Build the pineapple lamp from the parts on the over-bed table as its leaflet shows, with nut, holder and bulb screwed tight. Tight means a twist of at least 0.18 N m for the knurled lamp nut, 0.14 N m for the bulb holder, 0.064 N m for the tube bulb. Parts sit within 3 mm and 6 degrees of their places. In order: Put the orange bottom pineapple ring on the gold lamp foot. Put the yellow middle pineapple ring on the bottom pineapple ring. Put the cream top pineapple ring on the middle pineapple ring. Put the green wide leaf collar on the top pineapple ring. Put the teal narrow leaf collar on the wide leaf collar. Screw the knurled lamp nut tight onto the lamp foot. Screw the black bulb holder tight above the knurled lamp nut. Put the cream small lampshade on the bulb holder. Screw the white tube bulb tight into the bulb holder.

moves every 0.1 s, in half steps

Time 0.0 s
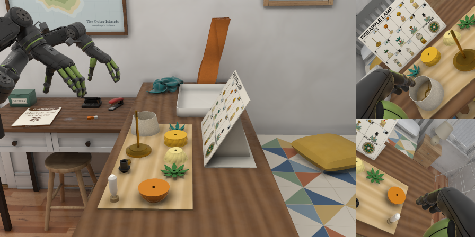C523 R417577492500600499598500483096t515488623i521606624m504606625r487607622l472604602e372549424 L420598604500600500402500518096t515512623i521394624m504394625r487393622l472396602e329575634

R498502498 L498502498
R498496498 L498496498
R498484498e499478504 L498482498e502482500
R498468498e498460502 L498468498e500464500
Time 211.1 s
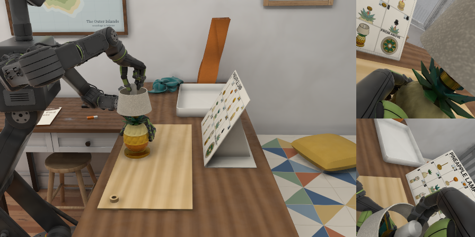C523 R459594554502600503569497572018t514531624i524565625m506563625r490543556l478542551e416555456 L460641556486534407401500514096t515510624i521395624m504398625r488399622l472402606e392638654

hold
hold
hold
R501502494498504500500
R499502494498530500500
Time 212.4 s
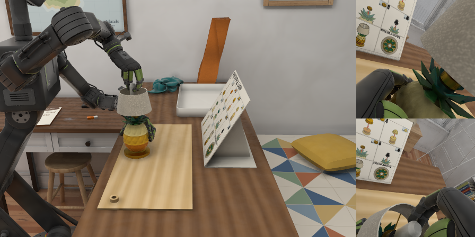C523 R459594554502600500575498434018t515529624i523564625m506561624r490543556l478542551e429534486 L460641556486534407401500514096t515510624i521395624m504398625r488399622l472402606e392638654

R499502492498618500500e494416672
R501502492498618500500e503458654 Lt499487503i500509502m501505500r500503501
R501504492500618502500e515492629
R501504492500618502500
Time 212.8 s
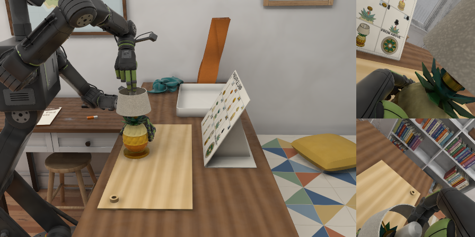C523 R459594554501600498498498400018t513529624i523563625m506562624r490543556l478542551e428523507 L460641556486534407401500514096t516510624i521396625m504399625r488400622l472402606e392638654

R501504494500616502500
R499504494500618502500
R499504496500616502500 Lt497486503r501500500
R501504496502618502500e526538522
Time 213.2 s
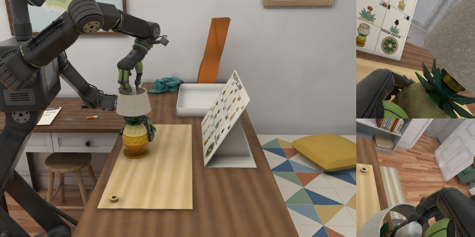C523 R459594554499600498423498436018t513529624i523563625m506562624r490543556l478542551e432528511 L460641556486534407401500514096t515511623i521397625m504399625r488400622l472402606e392638654

R501504494502618502500
R499504494502618502500
R499504496502618500500e504516467
R501504496502618500500e500522443
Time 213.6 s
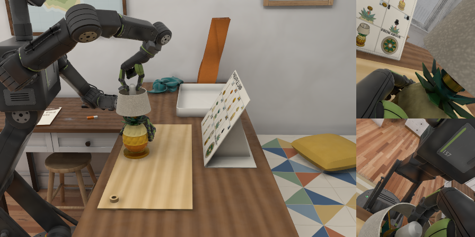C523 R459594554499600499402499517018t513530624i523563625m506562624r490543556l478542551e433533499 L460641556486534407401500514096t515511623i521397625m504399625r489400622l472402606e392638654

R501504496504618501500t504513497i500495499e489516435
R501504496504618501500e476510431
R501502496504618501500e464500435
R501502496504618499500e453486443
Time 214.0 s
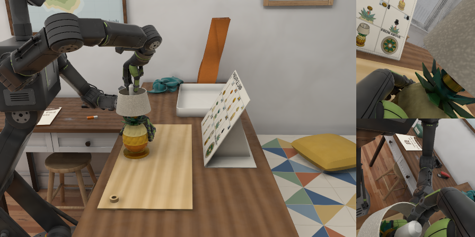C523 R459594554499600501450499587017t514530624i524564625m506562624r490543556l478542551e426537477 L460641556486534407401500514096t515511623i521397625m504399625r489400622l472402606e392638654

R500504498504618499500
R500502498504606499500e453454486
R501502496504588499500e468456504 Lt498486503i500506502r499500500
R502502498504556499500
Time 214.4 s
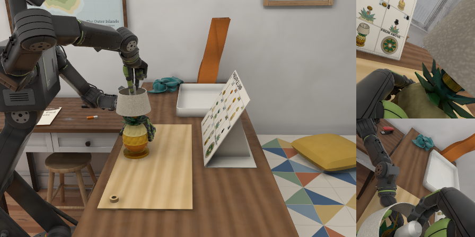C523 R459594554500600502518498598018t514530624i524564625m506562624r490543556l478542551e412534465 L460641556486534407401500515096t515510624i521397625m504399625r488400622l472402606e392638654

R502502498504524499500
hold
R502502498
Rt503511497
Rt501505499i499498499m500498499
Rt500499500i500501500m500501500
Rt500498500i500503500m500503500
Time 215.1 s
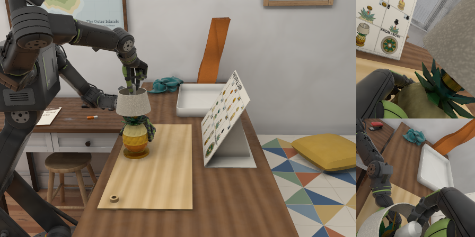C523 R459594554501600502524498597019t514529624i524564625m506562624r490543556l478542551e410532464 L460641556486534407401500515096t515510624i521397625m504399625r488400622l472402606e392637654

Rt500496500i500505500m500505500
Rt501494500i500507500m500508500r500499502l500499501
Rt501494500m500507501r500498506l501497503
Rt501496500r500499504l500498504
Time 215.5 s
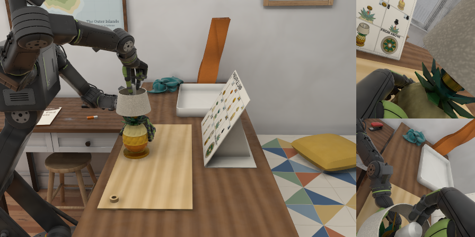C523 R459595554501600503523497597032t514523624i524571625m506570624r490542558l478541552e411532464 L460641556486534407401500515096t515510624i521397625m504399625r488400622l472402606e392638654

Rt500499500r500497505l501498506
Rr500498504
Rl501500504
Rr500500502
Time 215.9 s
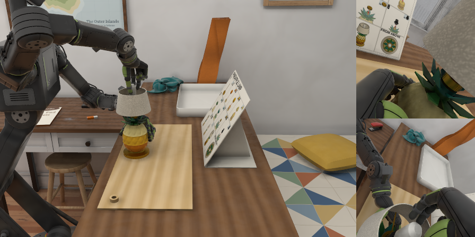C523 R459594554501600503523497597035t515521624i524572625m506571625r490539564l479539558e411533464 L460641556486534407401500515096t515510624i521397625m504399625r488400622l472402606e392638654

R499498496r500500502l500500502
R499498496500478500500
R501500496498446498500r500501501
R501504494498418498500r500501501
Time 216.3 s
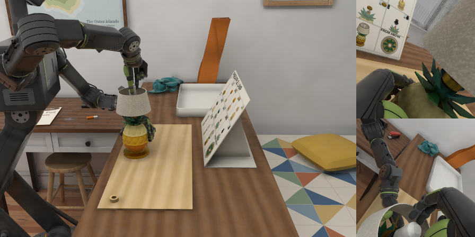C523 R459594554501600502497498600035t515522624i524572625m506571625r490540565l478539560e414536464 L460641556486534407401500515096t515509624i522397625m504399625r488400622l472402606e392638654

R499504496498398500500 Lt499488503m499505501r500502500
R497502496498386500500
R497502496498384498500
R497502496498384498500
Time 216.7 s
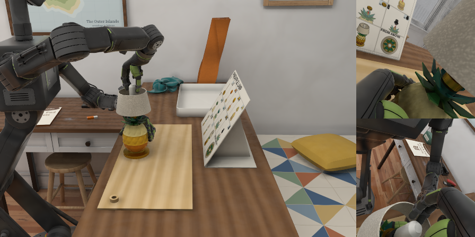C523 R459594554500600501424500565035t515522624i524572625m506571625r490540566l478539560e429544476 L460641556486534407401500515096t515511623i522397625m504399625r488400622l472402606e392637654

R497502496498384498500
R497502494498384498500e550494631
R497502492498384498500e535484628
R499502494500384498500e515458629
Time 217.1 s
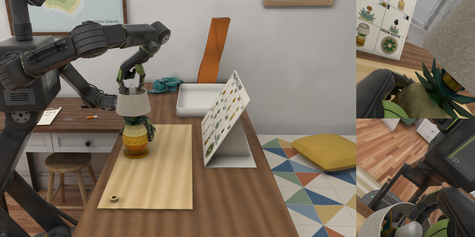C523 R459594554500600501401500484035t515522624i524572625m506571625r490540566l478539560e438545494 L460641556486534407401500515096t515511623i522397625m504399625r488400622l472402606e392638654

R499502494500384498500e498438624
R499500492497384496500e492448605
R499500492497384496500e490460583
R501502492498384498500e484458570
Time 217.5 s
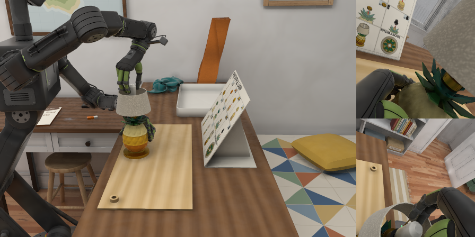C523 R459594554500600501439501421035t515522624i524572625m506571625r490540566l478539560e436535505 L460641556486534407401500515096t515511624i522397625m504399625r487400622l472402606e392638654

R501502492500384498500e479456554
R501500494500384498500e471452542
R501500494500384498500e463444531
R503500491500384498500 Li499505501m500505500
